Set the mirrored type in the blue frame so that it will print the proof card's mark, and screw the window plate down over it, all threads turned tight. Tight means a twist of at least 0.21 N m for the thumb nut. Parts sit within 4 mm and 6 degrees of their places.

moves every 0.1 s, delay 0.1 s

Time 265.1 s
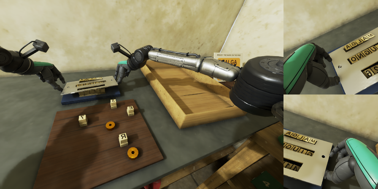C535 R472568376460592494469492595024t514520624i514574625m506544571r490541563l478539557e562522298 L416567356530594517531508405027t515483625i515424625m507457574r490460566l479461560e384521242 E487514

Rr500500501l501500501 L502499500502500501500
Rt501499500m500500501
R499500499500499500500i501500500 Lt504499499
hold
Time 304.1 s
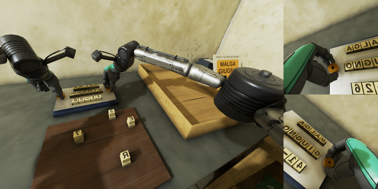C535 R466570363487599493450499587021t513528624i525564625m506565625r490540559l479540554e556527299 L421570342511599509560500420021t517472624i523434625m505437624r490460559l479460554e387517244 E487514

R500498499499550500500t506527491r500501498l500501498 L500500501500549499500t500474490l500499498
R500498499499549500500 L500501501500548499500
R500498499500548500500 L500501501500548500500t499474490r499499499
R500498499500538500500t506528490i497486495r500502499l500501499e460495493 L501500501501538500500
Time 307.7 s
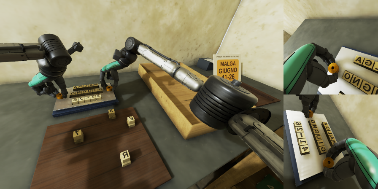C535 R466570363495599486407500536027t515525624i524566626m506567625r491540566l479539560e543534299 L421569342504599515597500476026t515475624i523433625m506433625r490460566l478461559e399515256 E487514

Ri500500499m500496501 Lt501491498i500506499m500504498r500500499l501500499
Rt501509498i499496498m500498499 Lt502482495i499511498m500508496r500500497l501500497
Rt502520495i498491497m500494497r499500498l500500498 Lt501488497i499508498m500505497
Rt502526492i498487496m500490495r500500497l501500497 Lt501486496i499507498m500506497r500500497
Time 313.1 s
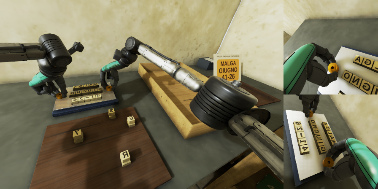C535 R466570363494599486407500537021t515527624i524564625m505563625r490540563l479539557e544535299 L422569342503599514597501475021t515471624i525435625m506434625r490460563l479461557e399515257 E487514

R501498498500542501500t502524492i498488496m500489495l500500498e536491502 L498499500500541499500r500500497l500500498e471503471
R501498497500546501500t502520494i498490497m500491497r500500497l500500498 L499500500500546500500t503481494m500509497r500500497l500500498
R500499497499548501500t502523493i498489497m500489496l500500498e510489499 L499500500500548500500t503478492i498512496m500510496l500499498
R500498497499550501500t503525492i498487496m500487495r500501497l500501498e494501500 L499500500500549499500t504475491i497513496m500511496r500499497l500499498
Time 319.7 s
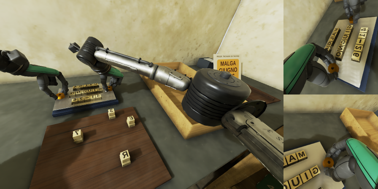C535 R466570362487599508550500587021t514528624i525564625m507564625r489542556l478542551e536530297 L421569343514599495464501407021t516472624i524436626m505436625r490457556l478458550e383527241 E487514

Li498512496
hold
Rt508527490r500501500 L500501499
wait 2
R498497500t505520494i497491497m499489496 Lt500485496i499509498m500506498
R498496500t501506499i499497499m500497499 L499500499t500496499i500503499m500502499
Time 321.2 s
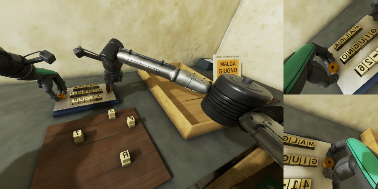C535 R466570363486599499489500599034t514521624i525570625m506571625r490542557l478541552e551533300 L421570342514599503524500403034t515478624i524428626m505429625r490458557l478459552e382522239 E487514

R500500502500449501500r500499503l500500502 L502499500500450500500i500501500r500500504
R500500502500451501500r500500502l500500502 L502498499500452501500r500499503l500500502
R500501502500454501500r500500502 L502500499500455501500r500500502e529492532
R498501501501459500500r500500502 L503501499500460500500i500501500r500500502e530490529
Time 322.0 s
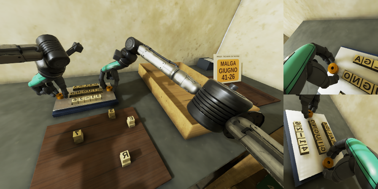C535 R466571363494599486406500535036t515521624i524572625m506572625r490541565l479539559e543537299 L421570342504599515596500473035t515479624i524428625m506428625r490459566l478460558e397517256 E487514

Ll501501501
Rt500501500i500499500 Lm500501500
Rt500505500i500495500m500495500 Lt500495500i500505500m500505500
Lm500505500
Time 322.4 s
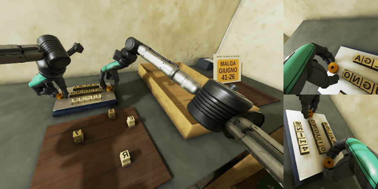C535 R466571363495599486407500536035t515521624i524572625m506572625r490541566l479539559e543537299 L422570342504599514596500473035t515479624i524428625m506428625r490460566l479461560e398517256 E487514

Rt500505500i500495500m500495500 Li500505500m500505500
Rt500499500i500495500m500495500 Lt500496500i500505500m500505500
Rt500499500i500495500m500495500 Lt500496500i499500500m500501500
Ri500499500m500495500
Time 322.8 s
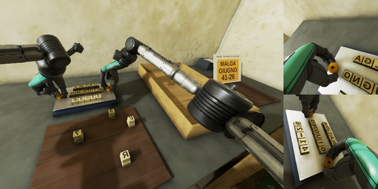C535 R466571363495599486407500536026t515524625i524565626m506566625r490541566l479539560e543537299 L422570342504599514596500473025t515473624i524433626m506434626r490460566l479461560e398517256 E487514

Rt501507499i499497499m500498499 Lt500494498i499505498m500504498r500500499
Rt502519495i499492497m499494497r500500498l500500498 Lt501484495i499511497m499510496r500500497l500500498
Rt503528491i498487495m499489494r500500497 Lt502475491i499516496m499515494l501500497
Rt502524492i498488496m499489495l501500497 Lt502474491i498515496r500500497
R500499499500511500500t502524492i498487496r500500497 L499499500500511500500r500500497l501499497
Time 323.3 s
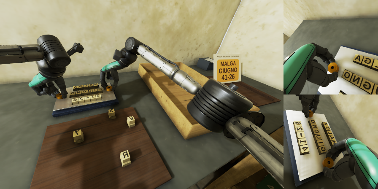C535 R466571363495599486407500536022t515526624i524564625m506564625r490541564l479539558e543537299 L422570342504599514596500473021t515471624i524434625m506435625r490460564l479461558e398517256 E487514

R501499499500528501500r500500497l501501498 L499499500500527500500r500500497
R501499498500541501500t503525492i498486496l500500498e537498502 L499499500500539500500r500500497l500500498e473502472
R501499498499546501500t503526491m500489496r500500497l500500498 L499500500500545499500t503473490r500500497l500500498
R500499497499548501500t504527491i497485495l500500498e512492500 L499500500500547499500
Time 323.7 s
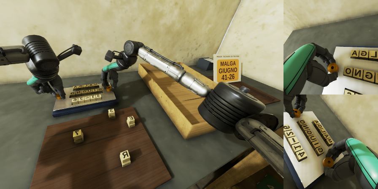C535 R466571363491599489423500564021t514527624i525564625m505563624r490541561l479540555e552538299 L421570342508599512583500445021t515471624i524435625m506436625r490460561l479460555e391518250 E487514

R500499497499550501500m500488495r500501497l500501498 L499500500500548499500r500499497l500499498
R500499498499551500500l500501498 L499500501500549500500e485510480
R500499498499552500500 L499500501500550499500
R500499498499552500500t506526491r500501498l500501498 L500500500500549499500r499499499l500499499
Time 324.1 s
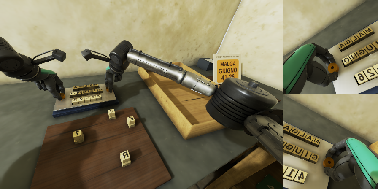C535 R466571363485599497480500598021t512528624i524563625m506564625r490541558l478540553e553534299 L421570342514599504531499405021t515471624i524435625m505436625r491459558l479460553e383522240 E487514

R499499498499551500500e453490494 L500500500500548499500
R500498498500540500500 L501500500501538500500
R500498499500522499500 L501500500501521500500t502474490i498514495r500499499l500499499
hold
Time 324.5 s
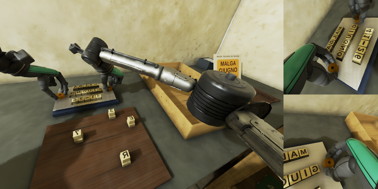C535 R466570362486599507545500589021t513528624i524563625m506564625r490542556l478541551e538531298 L421570342514599496470500405021t515471624i524435625m505436625r490458557l478459552e383527241 E487514

Rt507527491r499501500
hold
hold
hold
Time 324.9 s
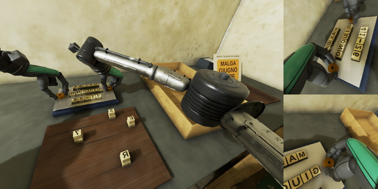C535 R466570362487599508550500586021t513527624i524563625m506564625r490543556l478541551e536531297 L421570342514599495464500407021t515471624i524435625m505436625r490458556l478458551e383527241 E487514

R500498499t503514497i498492498m500494498 L501499499t501486496i499507498m500507498
R500497499t499500500i500499500m500499500 Lt501500500i500500501m500501500
R500497499500498501500t500499500i500501500m500501500 L500498499500499500500t500501500i500499500m500499500
R500497499500494500500t500499500i500501500m500501500 L500498499500494500500t500501500i500498500m500498500
R500498500500478500500t501499499i500502499m500502499 L500499498500479500500t500501499i500498499m500498499
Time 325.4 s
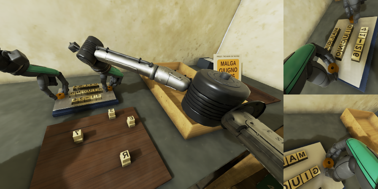C535 R466570362486599508549500587025t513525624i525565626m505565625r489543556l478541551e536530297 L421569342514599495465500406024t515473624i524433626m505434625r490458556l478458551e383527241 E487514

R500499500500461500500t500498499i500502499m500502499 L500499498500463501500t500502500i500498500m500498500e497485491
R501501500500451500500t501495500i500507500m500506500r500498503l500500502 L500499498500454501500t500505500i500495500m500495500r500500503l501502502
R501501500500449500500i499506500r501497504l500499503 L501499499500451500500i500494500m501494500r500501504l500501503
R500501501500449500500t501498500m501504500r501498506l501498506e528510501 L501500499500450500500i500497500m501496500r500503504l501502506e509495514
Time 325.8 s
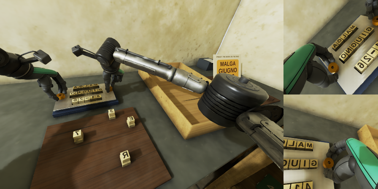C535 R466570363485599500498500600032t514522624i524570625m505570625r490542558l478541552e548533299 L421570342514599502515500401031t515476624i524429625m505430625r490458558l478459552e382523238 E487514

R500500502500448500500t501500500m501501500 L500500500501450501500m501499500r500501505l500501504
R500500502501449501500r500500503l500500503 L501499500500450501500
R500500502501451501500r500500502l500500502 L502499499500452501500i500501500r500500504l500500502e525491530
R500501502500454501500r500500502l500500502 L503500498500455500500r500500502
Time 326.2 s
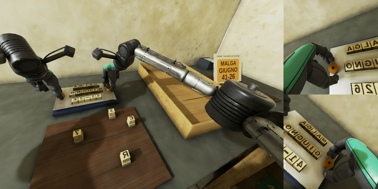C535 R466570362489599490433500574036t515521624i524572625m506572625r490540563l478540557e555536299 L421569342510599511574500433036t515479624i524427625m506428625r490459563l478460557e387520245 E487514

R499501501500459500500r500500502l501499502 L502501499500460501500r500500502l500500502e529491528
R499502500501474500500r500500502 L501501499499475500500r500500502
hold
hold
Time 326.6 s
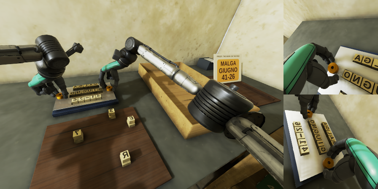C535 R466571363494599486407500536036t515521624i524572625m506572625r490540565l479539559e543537298 L421570342504599515596500472036t515479624i524428625m507428625r490460566l478460559e397517255 E487514

R500499499500500500500 Ll501501501
hold
hold
hold
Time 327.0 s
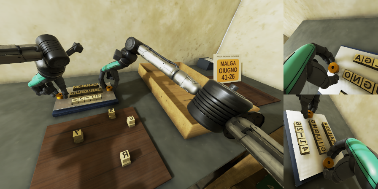C535 R466570363494599486407500535036t515521624i524572625m506572625r490540566l479539559e543537299 L422570342504599514596500472036t515479624i524428625m507428625r490460566l479461560e397517256 E487514

hold
L501498500
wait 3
Rt500503500i500498500m500497500 Lt500497500i500503500m500503500
Rt500504500i500496500m500495500 Lt500496500i500505500m500505500
Rt500504500 Li500505500m500505500
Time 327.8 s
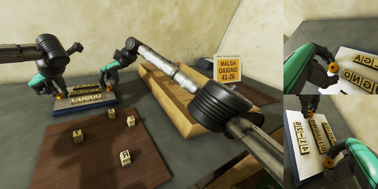C535 R466570363494599486407500536035t515522624i524572625m506572625r490540566l479539559e543537299 L422569342504599514596500472035t515478624i524428625m507428625r490460566l479461560e397517256 E487514

Rt500504500i500496500m500495500 Lt500497500i500505500m500505500
Rt500499500i500496500m500495500 Lt500497500i499500500m500505500
Ri500496500 Lt500497500m499500500
Ri500496500m500501500 Lt500497501i500499500m500499500
Ri500496500m500501500 Lt500499500i500502499m500502499
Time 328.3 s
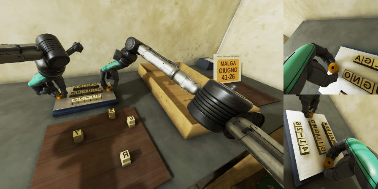C535 R466570363494599486407500536027t515523624i524565625m506565625r490540566l479539559e543537299 L422569342504599514596500472026t515473624i523431626m506433626r490460566l479461560e397517256 E487514

Rt501501500i500501500m500499500 Lt501490497i500508498m500508497r500500498l500499498
Rt501512498i499495499m500493498r500500499l500500499 Lt502482494i499512497m499513496r500500497l500500497
Rt502520495i499491497m499489496r500500497l500500497 Lt502478492i498513497m499514495l501500497
Rt501517496i499492498m499491497l501500497 Lt502478492r500500497l501500497
R501499500500504500500t502518495i499491497m499490496r500500497 L500499500500504500500t502477492i498513496m500513495r500500497
